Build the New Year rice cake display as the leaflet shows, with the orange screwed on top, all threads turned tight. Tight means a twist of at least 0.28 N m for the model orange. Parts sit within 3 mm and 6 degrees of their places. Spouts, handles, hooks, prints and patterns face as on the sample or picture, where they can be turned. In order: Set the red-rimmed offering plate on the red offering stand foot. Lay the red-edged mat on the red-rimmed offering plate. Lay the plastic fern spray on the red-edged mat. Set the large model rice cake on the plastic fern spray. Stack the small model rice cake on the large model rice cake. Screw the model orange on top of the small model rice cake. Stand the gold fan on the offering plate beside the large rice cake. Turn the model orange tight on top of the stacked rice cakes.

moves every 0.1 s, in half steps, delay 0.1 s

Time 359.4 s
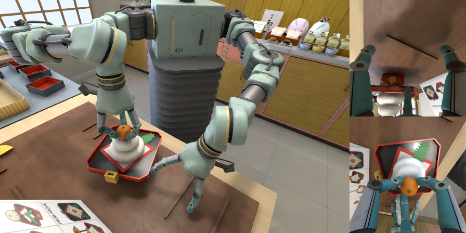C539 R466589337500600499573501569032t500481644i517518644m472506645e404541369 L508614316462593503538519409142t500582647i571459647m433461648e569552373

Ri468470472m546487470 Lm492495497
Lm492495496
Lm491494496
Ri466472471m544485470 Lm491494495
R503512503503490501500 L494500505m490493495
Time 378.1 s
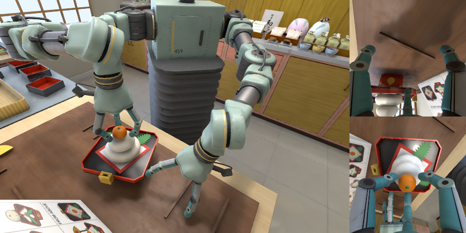C539 R465589337500600500563500578053t500465647i530517647m470517647e403539370 L506615314463593504538519409142t500582647i571459647m429458646e563552373

R501498502t500505500i495498500m504497500 L501496506
R498498501
Rt500505500i495497500m504497500 L499496507
Rt500505500i495497500m504498500 L499496507
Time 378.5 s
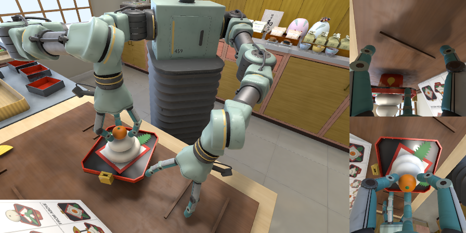C539 R464589336500600500563500578045t500470647i526515647m473515647e403539370 L506615314463593504538519409142t500582647i571459647m429458646e563552373

Rt500505500i495497500m504498500
Rt500505500i495497500m504498500
Rt500499500i499499500m502499500
Rt500510496i487492494m512493495
Rt500520491i476486486m523487487
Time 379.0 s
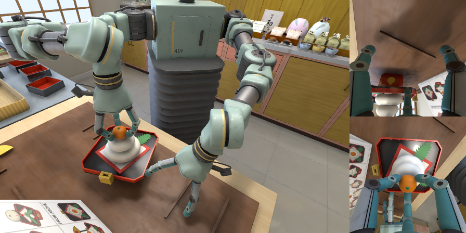C539 R464589336500600500563500578038t500473647i523513647m476514647e403539370 L505615314463593504538519409142t500582647i571459647m429459646e563552373

Rt500527487i468482479m531482480
hold
Rt500519491i476486486m524486487
Rt500517492i478487488m521487488
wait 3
R502494504
hold
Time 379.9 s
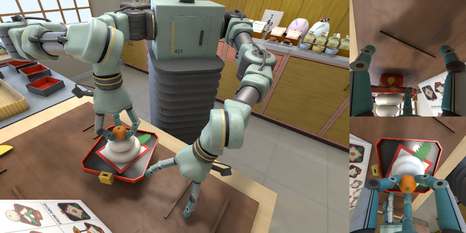C539 R464589336500600500563500578034t500475646i521513646m478513646e403539370 L505615314463593504538519409142t500582647i571459647m429459646e563552373

hold
R502496504500486500500
R503500503500470500500
R503500503500448500500
R503500503500428500500t500520491i476484486m525486486
R501500502500412500500t500523489i474482483m528485483 L501498506m499500500
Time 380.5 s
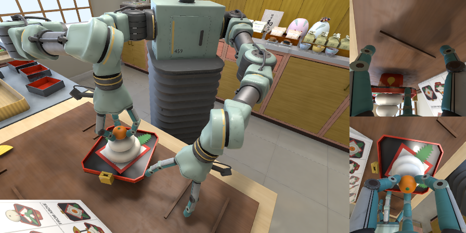C539 R464589336500600500553500585034t500475646i520513646m477512646e403538370 L505615314463593504538519409142t500582647i571459647m430459647e563552373

R501500502500400500500t500525488i472481481m531484481
R502500504501396502500
R502500504501394502500
R502500504501404502500 Lm498499499
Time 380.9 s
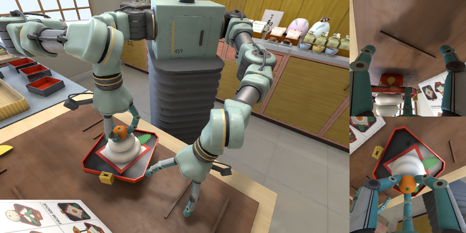C539 R464589336500600500504500600034t500475646i520513646m478512646e403536370 L505615314463593504537519409142t500582647i571459647m430460647e563552373

R502500504500418500500
R502500504500446500500
R502500504500470500500 Lm498499499
hold
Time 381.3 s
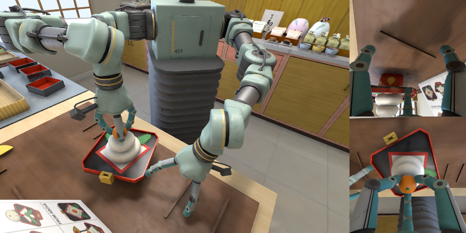C539 R464589336500600500457500590034t500475646i521512646m478513646e403534370 L505615314463593504537519409142t500582647i571459647m430460647e563552373

Lm498499499
hold
hold
R502500504500488500500 L506492504m498498499
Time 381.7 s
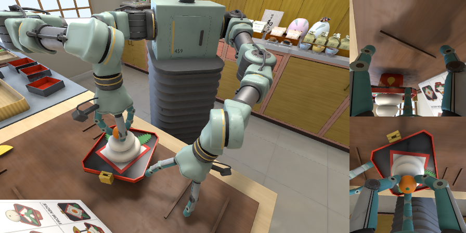C539 R464589336500600500452500588034t500475646i521512646m478513646e403533370 L505615314463593504538519409142t500582647i571459647m429460647e563552373

R502500504500472500500 L511488504
R503500501500450500500 L511476504500502500500
R503500501501432502500 L510468508500504500500
R503500501501416502500 L508466516500510500500m501501500
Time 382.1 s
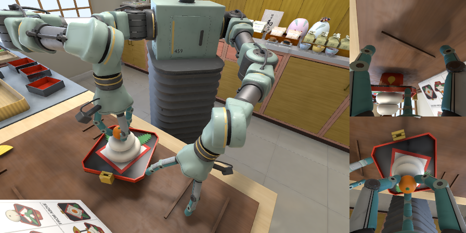C539 R464589336500600500438500579034t500475646i521512646m478513646e403533371 L506613314463593504537519409142t500582647i571459647m428458646e564551373

R501500502501408502500 L505472529500514500500
R502500504500402500500 L499482545500520500500
R502500504500400500500 L493488556500522500500
R502498504500400500500i471481481m529482482 L489492567498524501500
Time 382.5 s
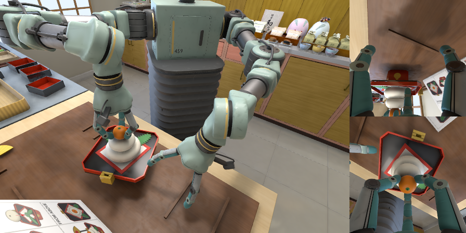C539 R464589336500600500408500539034t500475646i521512646m478513646e403531371 L506609318463593507530519406142t500582647i571459647m429459646e567548373

R502498504500400500500 L485496573500524500500
R502498504501400502500 L487498572500520500500
R502498504499400503500 L486500566500516500500
R502498504499406503500 L490500555
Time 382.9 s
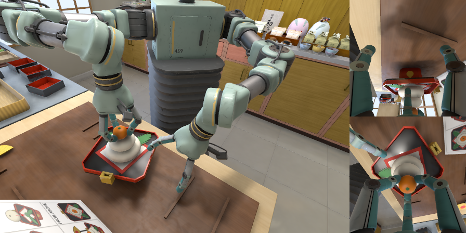C539 R465589336500600500401500484034t500475646i521512646m478512646e403529371 L504609329465593511518518403142t500582647i571459647m429459646e574548373

R502498504500414500500 L492502544501506502500
R502498504500432500500 L496502530
R502498504500448500500 L497504517
R502498504500470500500 L502502508500500500500
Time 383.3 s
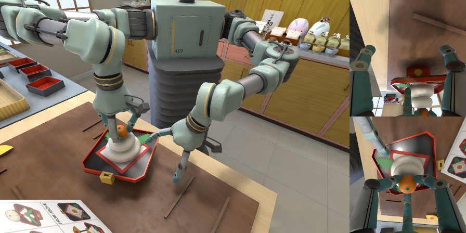C539 R465589336500600500419500442034t500475646i521512646m478512646e403527371 L503610336464593512514518403142t500582647i571459647m429459646e578548373

Rt500523489i474482483m527484484
Rt500525488i471481481m529482482 L502498504
hold
hold
hold
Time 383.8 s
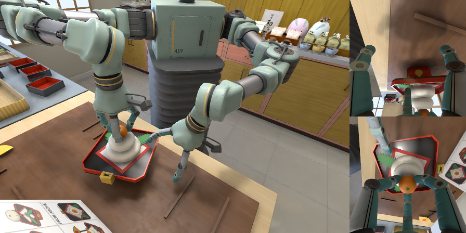C539 R465589336500600500425500434034t500475646i521512646m478513646e403526371 L503610336465593512514518403142t500582647i571459647m429459646e578549374

hold
L501496502
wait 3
Rt500519491i478485487m523486487 L501502506
R502496504t500507498i492494497m508495497 L499506512
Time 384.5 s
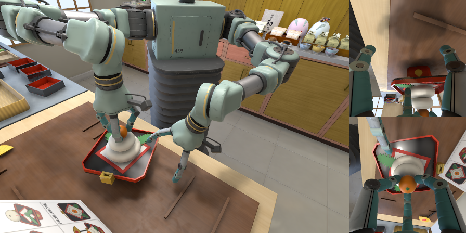C539 R465589336500600500425500434034t500475646i521512646m478513646e403526371 L502610336465593512514519403142t500582647i571459647m429459646e578549373

Rt500499500i501500500m499500500 L498514514
Rt500498500i501501500m498501500 L500516513
Rt500497500i502501500m498501500 L500518509
R502498504498502501500t500496500i503501500m497502500 L501514506
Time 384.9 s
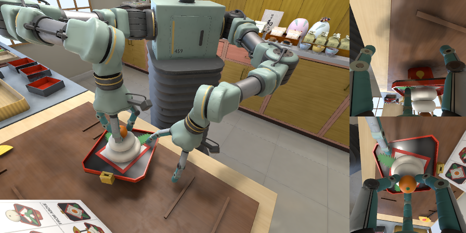C539 R465589336500600500425500434039t500473646i523514647m476514646e403526371 L502612337464593512514518403142t500582647i571459647m429459646e578550374

R502498504498504501500t500488500i512507500m489506500 L502510504
R502498504500506500500t500481500i519510499m483510500 L502504504
R501496502500508500500t500475500i523513500m478513500
R501496502500508500500t500474500i523513500m476514500
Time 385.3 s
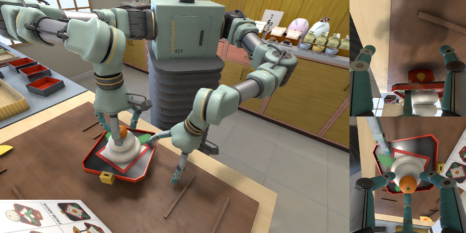C539 R465589337500600500423500436068t500457647i536521647m464521646e403526371 L502614338465593512514519403142t500582647i571459647m429459646e578552374

R503498501500508500500t500479500i519511500m481511500 L502498504
R503498503500508500500
R502498504500506500500
R502498504500506500500
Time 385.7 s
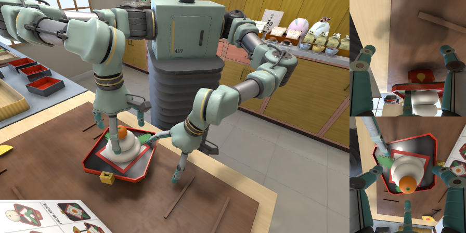C539 R465589336500600500420500440117t500433647i558533647m442533647e403527371 L502614338465593512514518403142t500582647i571459647m429459646e578552374

hold
R502498504500504500500
R502500504
R502502504
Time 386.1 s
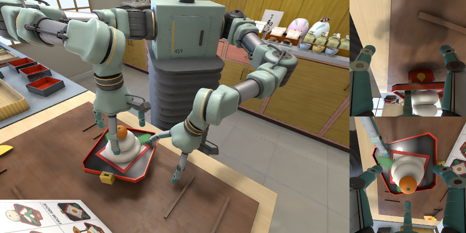C539 R465589337500600500419500441119t500432647i559534647m442534647e403527371 L502615338465593512514518403142t500582647i571459647m429459646e578552374

R502504504
R502508504
R501510502
R501510502
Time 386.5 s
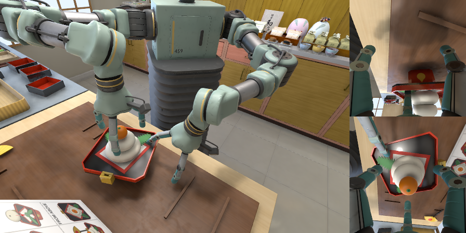C539 R465590337500600500419500442119t500432647i559534647m442534647e403527371 L502615338465593512514519403142t500582647i571459647m429459646e578552374

R501510502
R502510504
R502514504
R502518504
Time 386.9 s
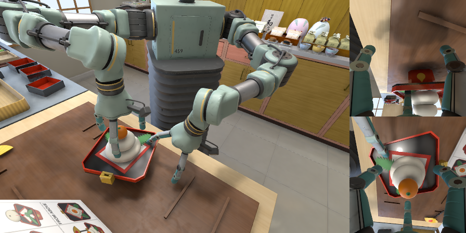C539 R465593337500600500419500442119t500432647i559534647m442534647e403528371 L502614338465593512514518403142t500582647i571459647m429459646e578552374

R501520502
R501520502
R501520502
R502522504
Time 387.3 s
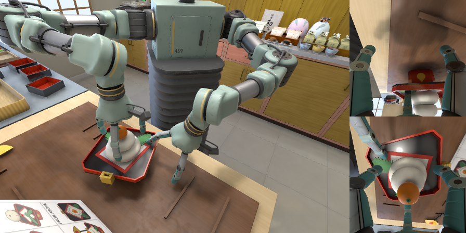C539 R465596337500600500419500442119t500432647i559534647m442534647e403530371 L502614338465593512514518403142t500582647i571459647m429459646e578552374

R503522503
R503522503
R503520501
R501520502
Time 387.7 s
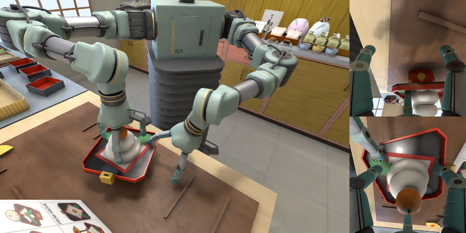C539 R465600337500600500419500442119t500432647i559534647m442534647e403532370 L502614338465593512514518403142t500582647i571459647m429459646e578552374

R501516502
R501512502
R502510504
R502506504
